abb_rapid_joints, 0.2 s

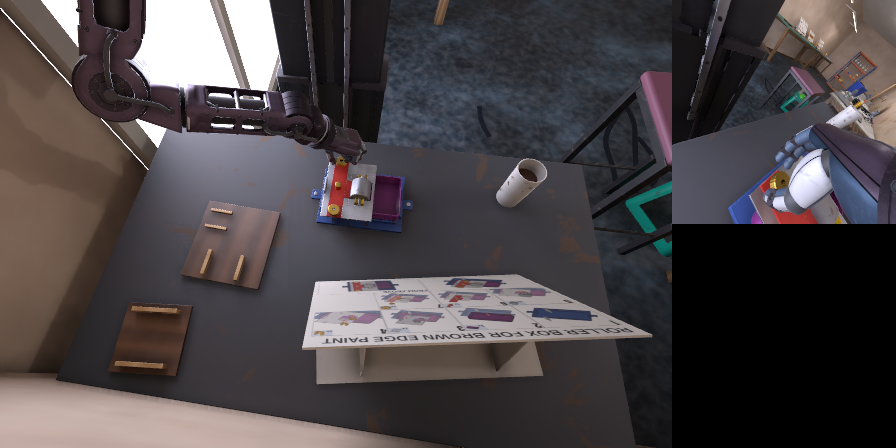R joints 39 21 -120 105 26 -33 -1, 122 55 60, 0 0 -100, -38 93 0, 32, tips 12 15 104, 19 60 106, 5 59 105, -8 34 55, -17 33 50. Torso joints 903. Base. Camera 575 107 694, -41 -7 -91, -14 99 -1
MoveAbsJ [38.8,21.4,-120.3,105.4,25.7,-32.6,-1.0], vmax, fine, tool0;
g_MoveTo 31.6;
Set_thumb [11.7,15.2,104.5];
Set_index [19.4,59.5,105.6];
Set_middle [4.8,59.2,105.2];
Set_ring [-8.0,33.7,55.2];
Set_little [-17.5,33.0,49.5];
Set_torso [902.7];
Set_base [0.0,0.0,0.0];

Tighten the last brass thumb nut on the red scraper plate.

MoveAbsJ [37.2,19.9,-119.5,105.1,24.7,-34.3,-0.3], vmax, fine, tool0;
g_MoveTo 19.2;
Set_thumb [12.9,20.0,104.5];
Set_middle [4.6,59.2,105.2];
Set_little [-17.3,33.0,49.7];
Set_base [0.0,-0.2,0.0];
